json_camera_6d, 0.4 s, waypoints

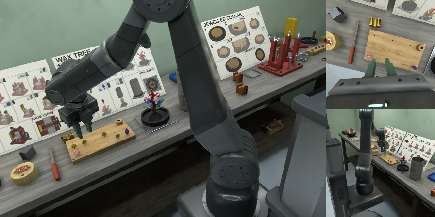R -266 77 822, -5 75 66, 65 -48 59, 28. Base. Camera 584, -10 -83 -54
{"arm": {"position": [-0.266, 0.077, 0.822], "rotation": [-0.757, -0.464, 0.461, 0.651, -0.476, 0.591], "gripper": 0.028}, "base": [0.000, 0.000, 0.000]}

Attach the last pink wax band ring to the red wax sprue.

{"arm": {"position": [-0.302, 0.122, 0.821], "rotation": [-0.647, -0.505, 0.572, 0.763, -0.415, 0.496], "gripper": 0.028}, "base": [0.000, 0.000, 0.000]}
